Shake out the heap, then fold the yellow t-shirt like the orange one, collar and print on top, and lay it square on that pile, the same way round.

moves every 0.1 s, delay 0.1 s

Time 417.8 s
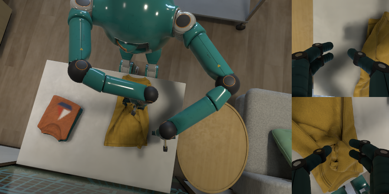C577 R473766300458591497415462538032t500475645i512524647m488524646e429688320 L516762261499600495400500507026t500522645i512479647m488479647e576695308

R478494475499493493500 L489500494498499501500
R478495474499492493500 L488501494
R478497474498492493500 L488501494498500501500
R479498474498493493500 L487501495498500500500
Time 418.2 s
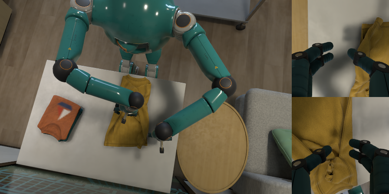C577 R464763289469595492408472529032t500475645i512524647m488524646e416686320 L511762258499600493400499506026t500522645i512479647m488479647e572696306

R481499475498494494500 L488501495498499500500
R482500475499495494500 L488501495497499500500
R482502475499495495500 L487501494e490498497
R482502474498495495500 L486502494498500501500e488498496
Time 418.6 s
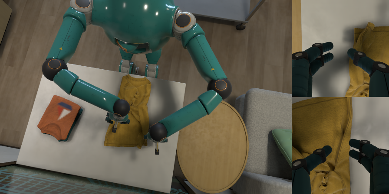C577 R456763278479597488404482520032t500475645i512524647m488524646e405688321 L506763256499599490400499505026t500522645i512479647m488479647e568696304

R482503474498494495500 L485502494498499501500
R481504474499495495500 L485503494497499501500
R482505474499495495500 L485502493
R483505475498495495500 L485501493498499500500
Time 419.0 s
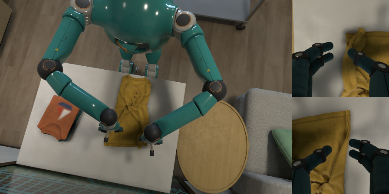C577 R449765267488598485401489513032t500475645i512524647m488524646e400691322 L500763253498599487400498504026t500522645i512479647m488479647e563696302

R484506478498496496500 L486501494498499500500
R486505481499497497500 L488501495498500500500
R490504485499497497500 L491501496498500501500
R495503490 L494501497
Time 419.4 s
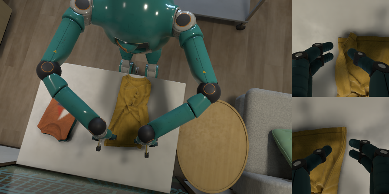C577 R442767257495598484400496507032t500475645i512524647m488524646e397696322 L494764251498599484400498503026t500522645i512479647m488479647e557697301

R497502495 L497500498
hold
hold
hold
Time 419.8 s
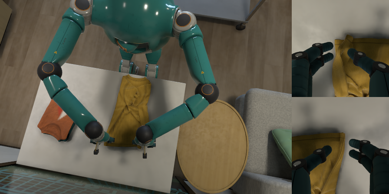C577 R441768254497598483400498505032t500475645i512524647m488524646e397697322 L492764250497599483400497503026t500522645i512479647m488479647e556697300

R499503499501500500500t500501500i500499500m500499500 L498504499500501499500
R499507497502500501500t500506498i500495499m500495499 L497508498500503499500
R498512496504501501500t500503500i500498500m500498500 L495512496501505499500
R497514494505502502500t500508498i500494499m500494499 L494513494502505499500
R497515494505502502500t500498501i500501500m500501500 L493515495502506499500
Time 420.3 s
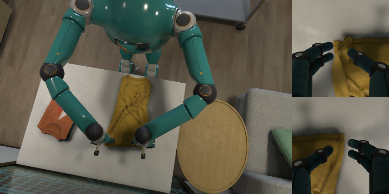C577 R440771253496599486400497506026t500478644i512521646m488521646e399699321 L491767249497599484400498507026t500522645i512479647m488479647e554699300

R498515494505502502500 L493515495501506499500
R498512495504502502500m500502501 L494512495500505499500
R498509497 L496509496500503499500
R498505499501500501500 L498505498
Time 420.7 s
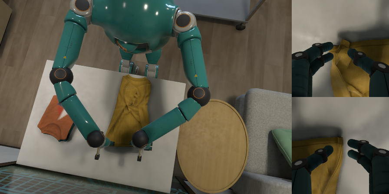C577 R439777251493600493401493508027t500477645i512522646m488522646e407704319 L488773246498599486401500515026t500522645i512479647m488479647e549703299

L499502500500501500500
R501500500500500500500
hold
Lt500503500i500497500m500497500
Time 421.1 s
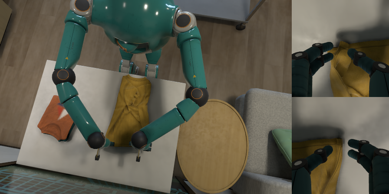C577 R439778251492600494401493508028t500477645i512522646m488522647e408705319 L487774246498599486401500517026t500522645i512479647m488479647e547704298

R500502500 L501502500501502500500
R500505500 L501505500502505499500i500498500
R500509500 L501508501502508499500
R500510501 L501510502502510499500
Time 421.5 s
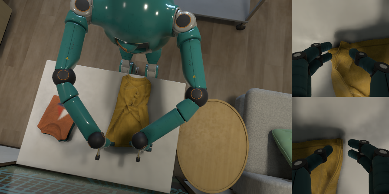C577 R439780251492600494401493508028t500477645i512522646m488522647e408706319 L488776246498599488402501522032t500525645i512476647m488477647e547705298

R500511501 L502511502503510498500
R500510501 L501511501503510498500
R500509501 L501509501503508499500
R500507501 L501506501502506499500
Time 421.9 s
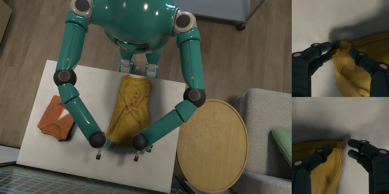C577 R439784251492600494401493508028t500477645i512522646m488522647e408708319 L488780247499600492407502536032t500525645i512476647m488476647e546708298

L500503501
hold
hold
R500501500 L500500500500501500500
R500503500
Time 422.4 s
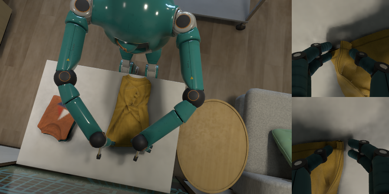C577 R439785252492600494401493508028t500477645i512522646m488522647e408709319 L488781247499600493408502539032t500525645i512476647m488476647e545709298

L500500500500500500500
hold
hold
R500501500
hold
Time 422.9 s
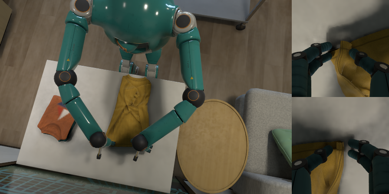C577 R439786252492600494401493508028t500477645i512522646m488522647e408710319 L488781247499600493408502540032t500525645i512476647m488476647e545709298

R500502500
hold
hold
R500500500
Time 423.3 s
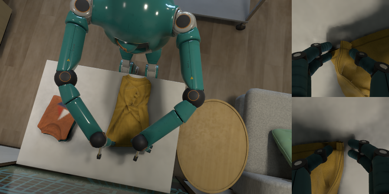C577 R439787252492600494401493508028t500477645i512522646m488522647e409710319 L488781247499600493408502540032t500525645i512476647m488476647e545709298

hold
R500501500
R500502500
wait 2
Rt500504501i500496501m500494500 L501502501t500495500i500505500m500505500
R501501500 L501503502
Rt500505500i500496500m500494500 L501503501t500495500i500505500m500505500
Rt500506500i500494500m500494500 L501502501t500495500i500505500m500505500
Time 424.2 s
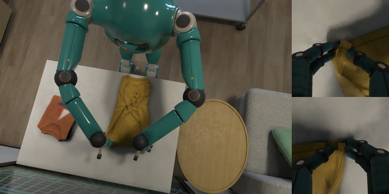C577 R440787252493600494401493508021t500480646i512519647m488517647e409710319 L489782248499600493408502540024t500521645i512480647m488480647e546709298

R500501500t500506500i500494500m500494500 L501501500t500495500i500505500m500505500
Rt500505500i500495500m500494500 Lt500495500i500505500m500505500
Rt500506500i500494500m500494500 Lt500495500i500505500m500505500
R500501500t500506500i500494500m500494500 L500500500t500495500i500505500m500505500
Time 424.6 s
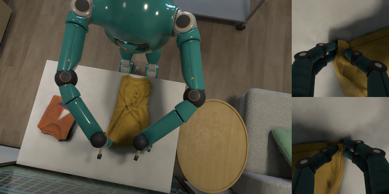C577 R440787252492600494401493508009t500486646i512513647m488511647e409710319 L489782248499600493408502540013t500516645i512485647m488485647e546709298

Rt500506500i500494500m500494500 Lt500495500i500506500m500505500
Rt500506499i500494499m500493499 L501500500t500495500i500506500m500506500
R500501500t500507499i500493499m500492499 Lt500495500i500506500m500506500
Rt500502499 Lt500495500i500506500m500506500
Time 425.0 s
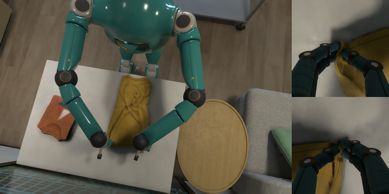C577 R440787252492600494401493508000t500491646i512508647m488507648e409710319 L489782248499600493408502540002t500510646i512492647m488491647e546709298

Ri500494500 Lt500494500i500506500m500506500
Rt500507497i500495498m500492497 Lt500493499i500507499m500507499
Rt500520490i500487493m500484491 Lt500491496i500508496m500508496
Rt500530481i500479487m500476485 Lt500478488i500519491m500519491
Rt500533478i500477485m500473483 Lt500468479i500527485m500527485
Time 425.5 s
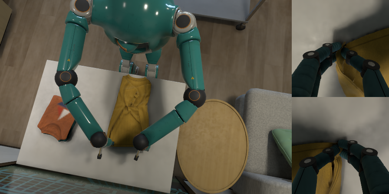C577 R440787252492600494401493508000t500491646i512503647m488504648e409710319 L489782248499600493408502540000t500508647i512494648m488494648e546709298

Ri500479487 Lt500466477i500528484m500528484
Rt500530480
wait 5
L500500500500499499500
R500500500500500498500 L499499500499498499500
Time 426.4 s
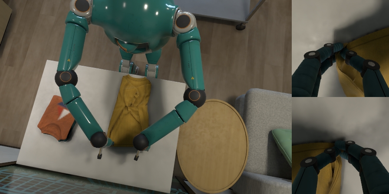C577 R440787252492600494401493508000t500494645i512498643m488505648e409710319 L489782248499600493408502540000t500507646i512497647m488495648e546709298

R500499500499500497500 L498498500498497498500
R500498500498500496500 L497497500497496496500
R500497500498499494500 L496496501496495494500
R499497500499499493500 L495496501496494494500
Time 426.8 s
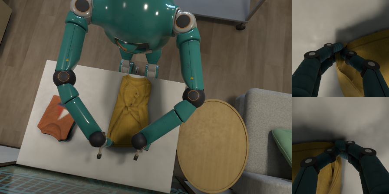C577 R440786252496600493400496508000t500494645i512498643m488505648e406710319 L489782248503600491407506536000t500507646i512497647m488495648e545708298

R499497500498499493500 L495497501496494494500
R499497500498499493500 L495497501496493493500
R499497500498500492500 L495497501495493493500
R499497500498500492500 L494499501495493493500
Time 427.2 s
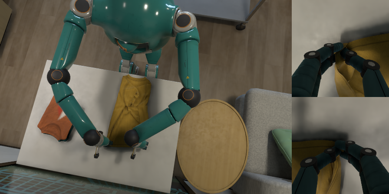C577 R440785252506599490400507507000t500494645i512498643m488505648e400710321 L487780248513598486405517526000t500507646i512497647m488495648e539706298

R499497499498499494500 L494499501495493493500
R500498500498499495500 L494500501496493493500
R501497500499500495500 L494501502496493493500
R500497500499500495500 L494501502495493493500
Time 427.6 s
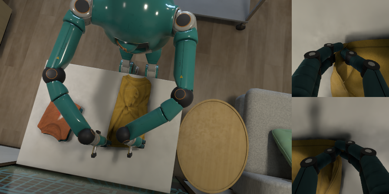C577 R440784252516598488402517506000t500494645i512498643m488505648e395711322 L485780249525595481405528515000t500507646i512497647m488495648e531706298

R499498499499499495500 L494501502495494493500m500528484
R500499500499499495500 L494501501496494494500
R500498500499500496500 L495502501496494495500
R500498500499500496500 L496502501497495495500
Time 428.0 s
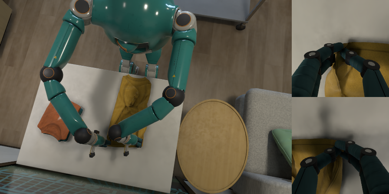C577 R440783251523596487403524505000t500494645i512498643m488505648e392712324 L482780249536591478407538504000t500507646i512498647m488495648e523707299

L497501502498497496500
R501500500499500499500 L498501501498498498500
L499501500
hold
